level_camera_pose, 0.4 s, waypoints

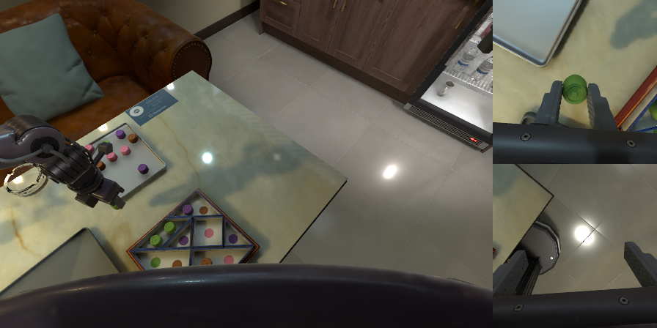R 428 213 344, 0 100 0, 100 0 3, 110. L -365 619 250, 0 100 1, 94 1 -34, 28. Base. Camera 698, 0 86 52, 100 0 0
R607553336500600500600500503110 L409655312500600501594501466028 B500500500

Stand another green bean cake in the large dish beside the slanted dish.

L433655283500600500592500462027
